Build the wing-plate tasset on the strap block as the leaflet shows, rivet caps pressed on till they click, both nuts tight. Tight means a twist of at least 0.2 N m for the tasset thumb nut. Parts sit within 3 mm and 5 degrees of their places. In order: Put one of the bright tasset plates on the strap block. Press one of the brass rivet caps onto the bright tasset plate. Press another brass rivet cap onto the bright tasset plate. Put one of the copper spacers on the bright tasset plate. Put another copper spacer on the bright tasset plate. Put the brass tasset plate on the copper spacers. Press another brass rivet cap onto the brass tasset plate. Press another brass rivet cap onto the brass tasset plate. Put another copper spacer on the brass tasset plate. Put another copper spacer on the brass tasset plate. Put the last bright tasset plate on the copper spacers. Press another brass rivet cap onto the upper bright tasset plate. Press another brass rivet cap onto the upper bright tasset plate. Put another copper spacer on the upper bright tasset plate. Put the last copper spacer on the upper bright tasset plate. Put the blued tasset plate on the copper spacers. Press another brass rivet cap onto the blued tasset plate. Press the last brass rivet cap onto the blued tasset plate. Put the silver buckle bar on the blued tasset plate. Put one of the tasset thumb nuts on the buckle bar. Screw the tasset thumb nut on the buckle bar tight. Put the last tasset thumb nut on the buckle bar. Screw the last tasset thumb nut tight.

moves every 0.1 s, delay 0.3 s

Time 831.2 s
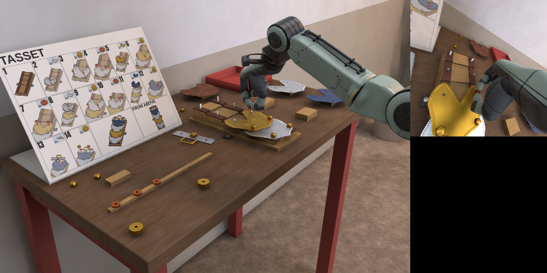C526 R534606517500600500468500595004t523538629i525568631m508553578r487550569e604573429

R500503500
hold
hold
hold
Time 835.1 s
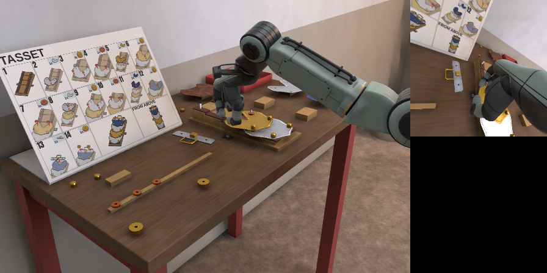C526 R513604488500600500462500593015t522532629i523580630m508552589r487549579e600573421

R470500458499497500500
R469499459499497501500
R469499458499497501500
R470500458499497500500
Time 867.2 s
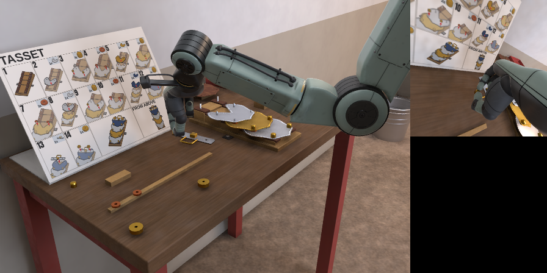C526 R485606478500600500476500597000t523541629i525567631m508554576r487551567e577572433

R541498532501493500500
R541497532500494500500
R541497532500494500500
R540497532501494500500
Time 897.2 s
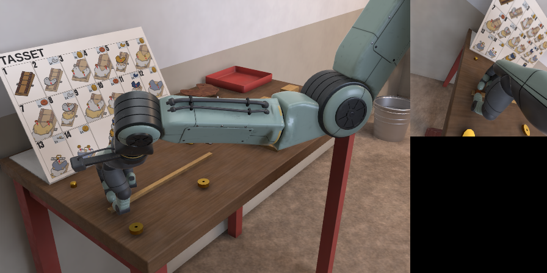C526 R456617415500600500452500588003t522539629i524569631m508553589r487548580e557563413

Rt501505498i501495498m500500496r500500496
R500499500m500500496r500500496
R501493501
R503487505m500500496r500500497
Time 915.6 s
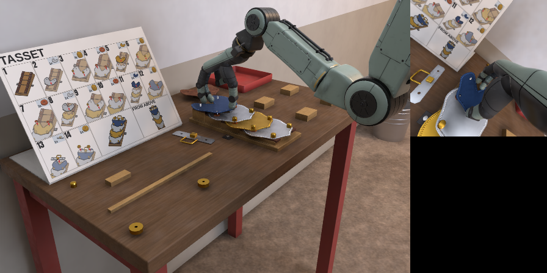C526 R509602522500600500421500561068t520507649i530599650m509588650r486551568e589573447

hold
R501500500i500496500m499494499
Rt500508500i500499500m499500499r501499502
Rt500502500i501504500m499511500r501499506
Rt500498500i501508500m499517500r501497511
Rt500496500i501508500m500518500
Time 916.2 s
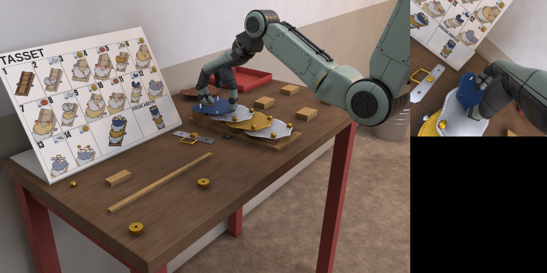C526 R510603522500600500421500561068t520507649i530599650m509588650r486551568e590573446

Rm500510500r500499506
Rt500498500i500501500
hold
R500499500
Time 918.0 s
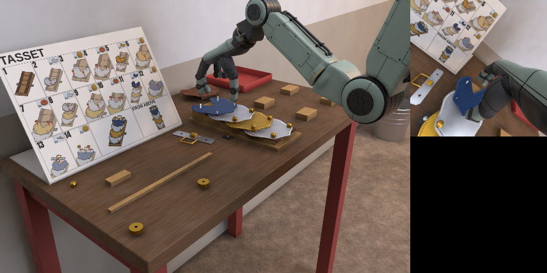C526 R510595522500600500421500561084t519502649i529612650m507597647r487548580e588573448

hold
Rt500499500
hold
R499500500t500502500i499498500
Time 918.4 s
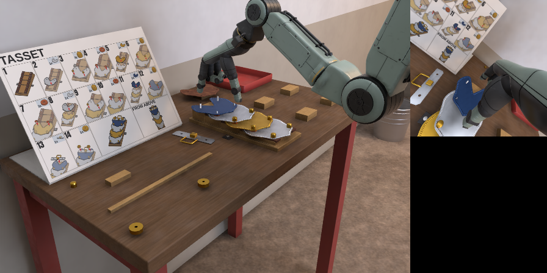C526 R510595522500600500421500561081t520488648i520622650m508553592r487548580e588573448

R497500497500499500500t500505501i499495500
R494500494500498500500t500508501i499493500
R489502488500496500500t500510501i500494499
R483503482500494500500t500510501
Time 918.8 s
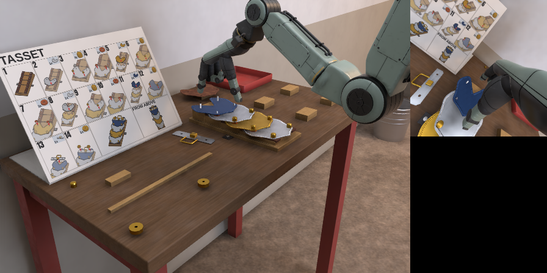C526 R509595522500600500421500561077t519488648i519616651m508553590r487548580e588573448

R477504477500492500500t500507499i500495499
R474504474500490500500t500506499i500493500
R473504472500488500500t500507499i500490495
R473504472500488500500t500508499i500490490
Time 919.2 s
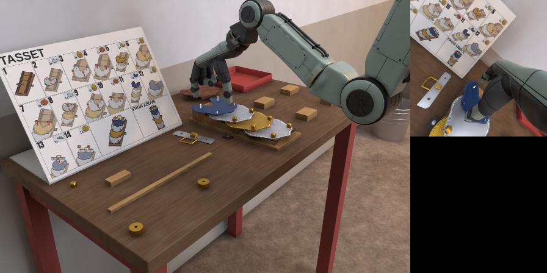C526 R502597514500600500416500554061t520501649i519608650m508553590r487548580e586573447

R473505473500488500500t500509494i502490485
R473505473500487501500t501511487i503492485
R474504473499487501500t502511482i502491491
R475504473499487501500t502509486i501491496
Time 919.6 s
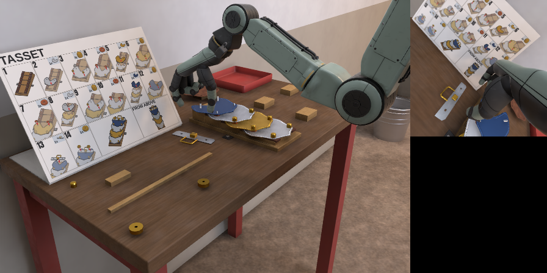C526 R490599502501600501407501538043t520511647i520594640m508553590r487548580e582572446

R474504473500487501500t501508493
R474503474500487500500t500509498i500495500
R475503474499487500500t500508499i501495500
R476504475499487501500t500506499
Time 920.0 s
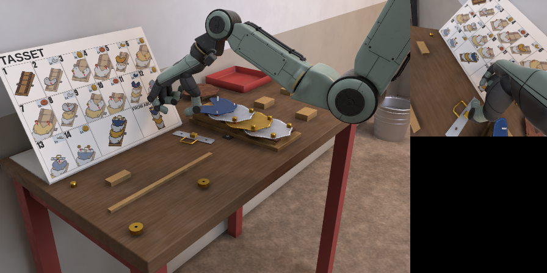C526 R480601492500600500402500521026t522523630i523584630m508553590r487548580e579571446

R476504475500487501500t500501500
R476504475500487501500t500501500
R475504475500487500500t500502500
R475504475500487500500t500500499i500498499m500500499r500500499
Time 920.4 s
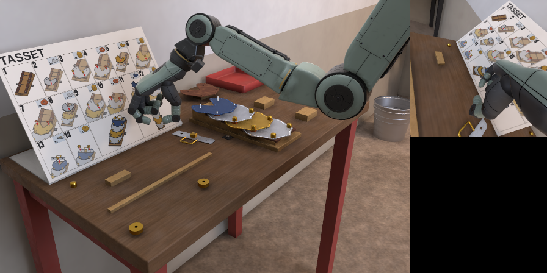C526 R468602480501600500400501500014t522533628i524578630m508553590r487548580e572569446

R475504474499486501500t500501500i499500500r499500500
R475504474499487501500
R474503474500487501500i500501501
R473503473500487501500r501500500
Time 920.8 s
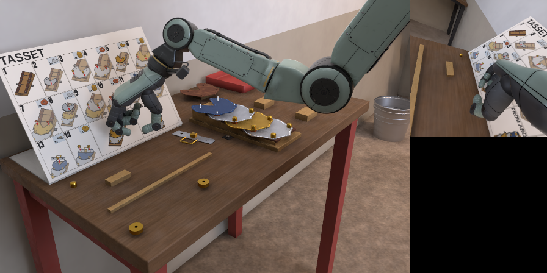C526 R457604469501600501402501480013t522533628i524577630m508553590r487548579e564565446

R473504472499488500500r501500500
R474504472499488500500
R474504473500488501500
R474504474500489501500
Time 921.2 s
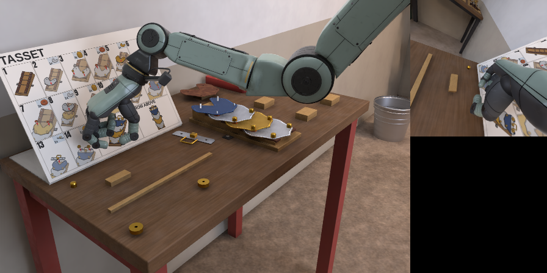C526 R445606457500600500408501461012t522534629i523578631m508553589r487548580e553560446

R476503476500491501500
R479502479500492501500
R484502483500494501500
R487502487499496501500
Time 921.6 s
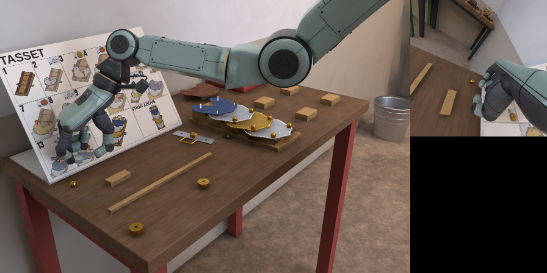C526 R434608445501600500417501445012t522534629i523578631m508553589r487548580e541551445

R492501492499497501500
R495500495
hold
R499500500500500500500
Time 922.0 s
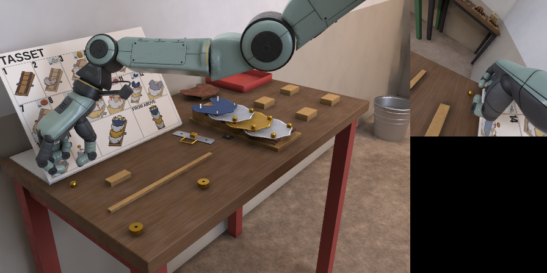C526 R426609438500600500422500437012t522534629i523578631m508553589r487548580e530541443

hold
hold
R502505498
R504511497
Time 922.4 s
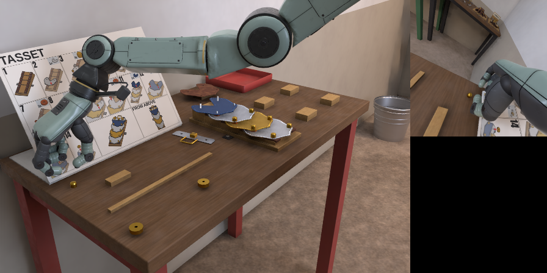C526 R426609437500600500422500437012t522534629i523578631m508553589r487548580e530540443

R504516497
R501518498t500502500i500498500
R500515499t500505500i500495500
R500509500i500495500
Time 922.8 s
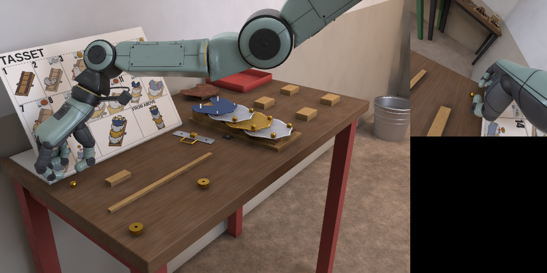C526 R427613436500600500422500437012t522534629i523578631m508553589r487548580e530541443

Ri501495500
Ri501494500
Rt500501500i501495500
Rt500502500i500494500
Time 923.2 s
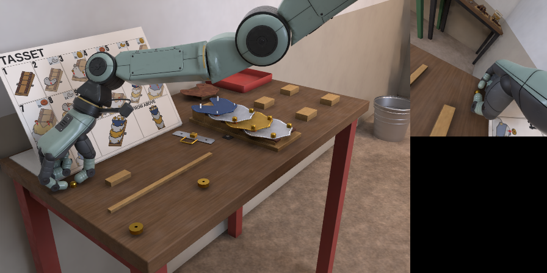C526 R427618436500600500422500437006t522539629i524574631m508553589r487548580e529539443

Rt500503500i500494500
Rt500500499i500499499
Rt501504498i501496497m500500499r500500498
Rt501508496i501493495m500500496r500500496
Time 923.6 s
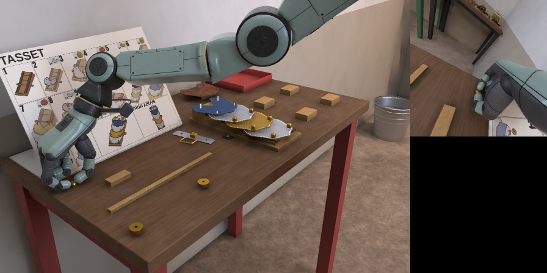C526 R427618436500600500422500437001t522540629i524568631m508553589r487548580e529539443

Rt502511495i502490494
Ri502491495m500500496r500500496
R500499500t501512495i502489495m500500496r500500497
R500493500m500500496r500500497
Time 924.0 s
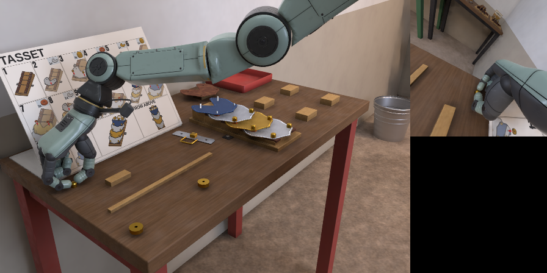C526 R427618436500600500422500437000t522540628i525567630m508553586r487549576e529539443

R501487502m500500496r500500497
R507484508500502500500m500500496r500501497
R514483514500505500500
R519484517500506500500t502510495i502490494m500500497r500501497
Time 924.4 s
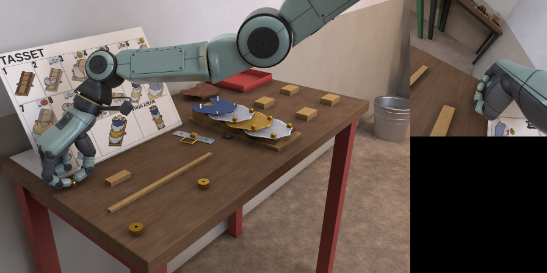C526 R427616436500600500422500437000t522541629i525566631m508553582r487549573e529540443

R525488524500507500500t502512494m500501497
R532493531500509499500r499501498
R537496535500511499500r499502499
R538496537500512499500
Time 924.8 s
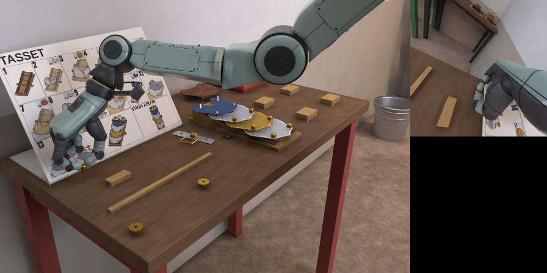C526 R433609442499600500418499443000t522541629i525566631m508553577r487550569e538549443

R538497537500512499500
R537498537500512499500
R537498536500513499500
R538497537500514499500
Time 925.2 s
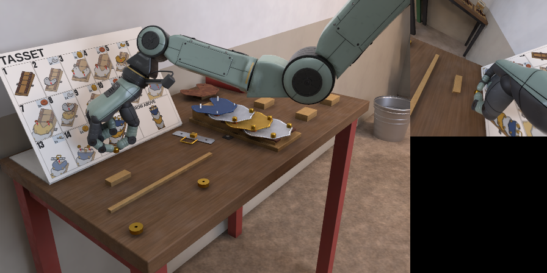C526 R452606460499600500408499460000t522541629i525566631m508554576r486552568e557562446

R538497537500514499500
R538497537500513499500
R537497537500513499500
R537497537501514499500
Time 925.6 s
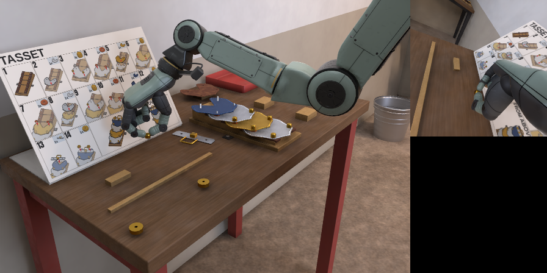C526 R466605474499600500403499477000t522541629i525566631m508554576r486552568e568567447

R538497537501514499500
R538497537500513499500
R537497537500513499500
R537498537500513499500
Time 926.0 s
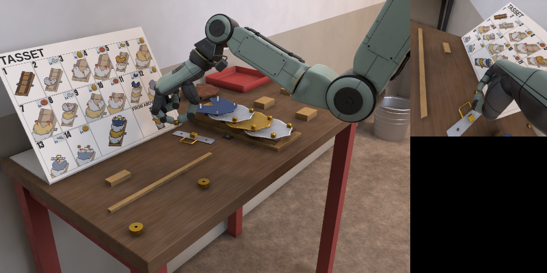C526 R485604492499600500400499500000t522541629i525567631m508554576r486552568e581571447

R537497537500512499500
R538497537501512499500
R537497536501511499500
R535498535500510499500
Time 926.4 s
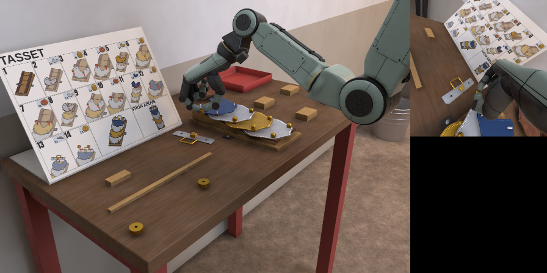C526 R501602508500600499402500519000t522541629i525567631m508554576r486552568e588573447

R530499531500508499500
R524501524501505499500
R515505515501503500500
R507507507
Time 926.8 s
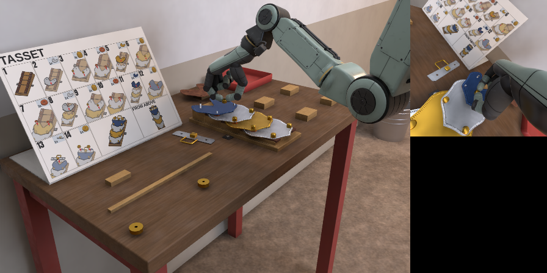C526 R515601521500600499405500533000t522541629i525567631m508554576r486552568e591573449

R503505502
hold
R500500501500500499500
hold
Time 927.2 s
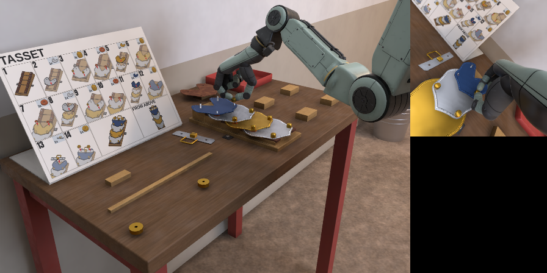C526 R521603526499600500407499536000t522541629i525567631m508554576r486552568e593573450

hold
R500501500
R500503500
R500504500
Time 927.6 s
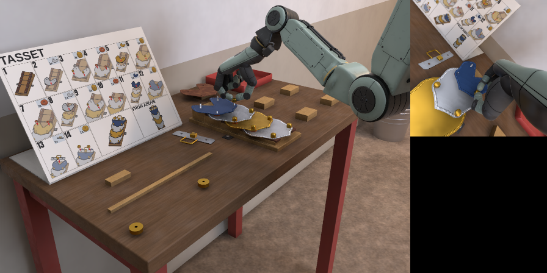C526 R521604527500600500407500536000t522541629i525567631m508554576r486552568e593573450

R500504500
R500503499
R500503499
hold
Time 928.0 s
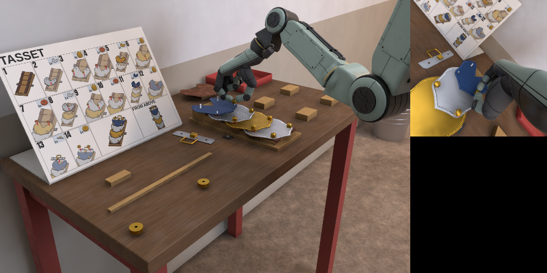C526 R521605527500600500407500536000t522541629i525567631m508554576r486552568e593573450

hold
R500500499
R500498499
R500496499
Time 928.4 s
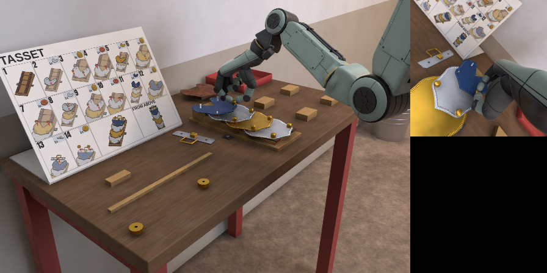C526 R521605527500600500407500536000t522541629i525567631m508554576r486552568e593573450

R500494500
hold
hold
hold
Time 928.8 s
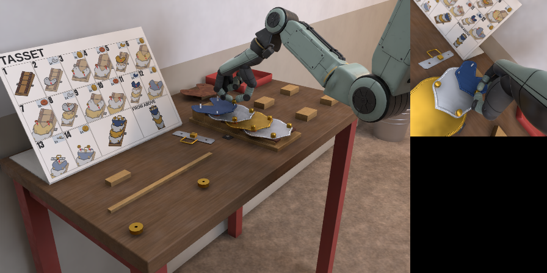C526 R521604526500600500407500536000t522541629i525567631m508554576r486552568e593573450

R500501500
R500502500
R500503500
R500503500
R500504500
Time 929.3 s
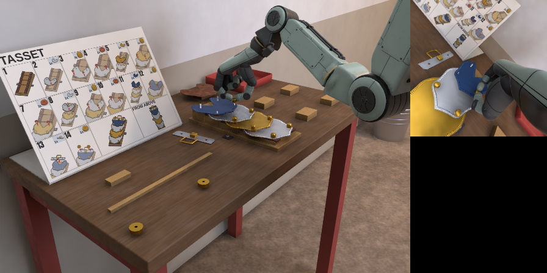C526 R521604527500600500407500536000t522541629i525567631m508554576r486552568e593573450

R500503500
R500502499
hold
hold
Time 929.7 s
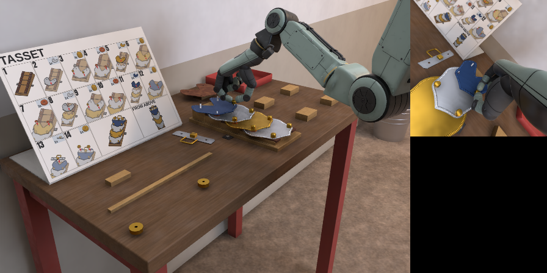C526 R521605527500600500407500536000t522541629i525567631m508554576r486552568e593573450

hold
R500503499
R500506499
R500507499
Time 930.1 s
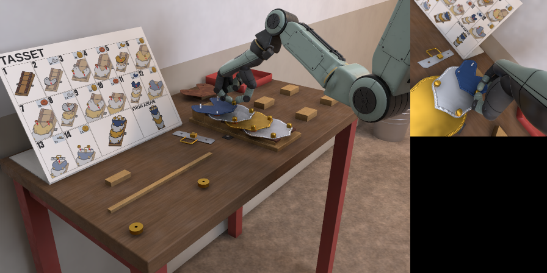C526 R521606527500600500407500536000t522541629i525567631m508554576r486552568e593573450

R500508499
hold
hold
R500504498
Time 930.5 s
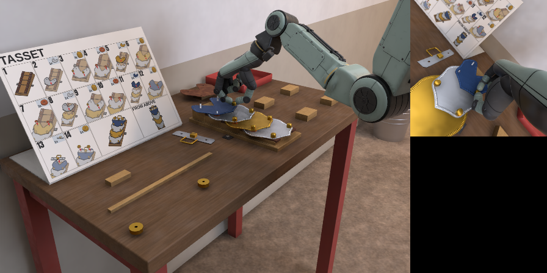C526 R521607527500600500407500536000t522541628i525567631m508554576r486552568e593573450

R500502498
R500499498
R500497498
R500497499
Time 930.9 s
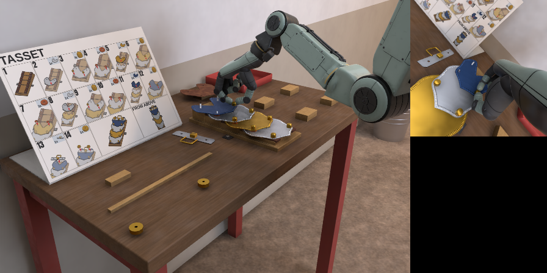C526 R521607527500600500407500536000t522541628i525567631m508554576r486552568e593573450

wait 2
R499497499t501506497i501494497
Rt500499500i500499500
Ri500501500
Rt500499500
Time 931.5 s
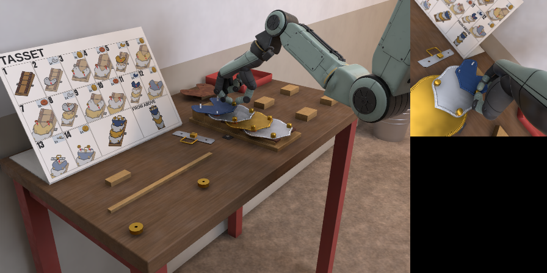C526 R521606527500600500407500536000t522541629i524567631m508554576r486552568e593573450

R500499500t500499500i500502500
Rt500498500i500502500
Rt500495500i499507500m500499504r500499503
Rt501493500i499509499m500499507r500499506
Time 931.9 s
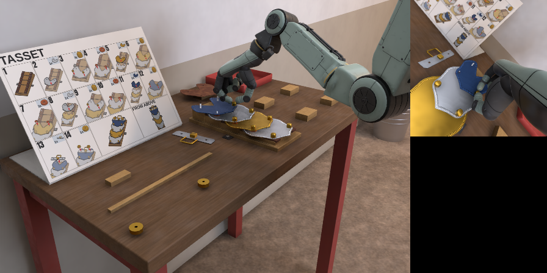C526 R521606527500600500407500536002t522540629i524568632m508554576r486552568e593573450

Ri499508499m500500507r500499506
Rt500498500m500500507r500499506
Rt500501500m500500507r501498505
Rr501498505
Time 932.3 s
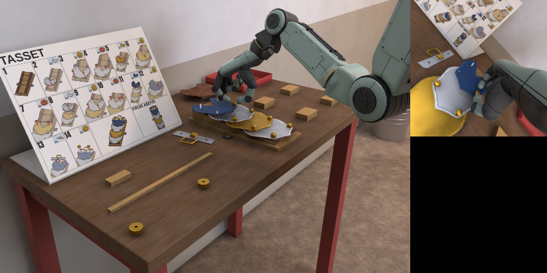C526 R521606527500600500407500536011t522535629i524576631m508553581r486551572e593573450

hold
Rm500500501
R500499500
hold
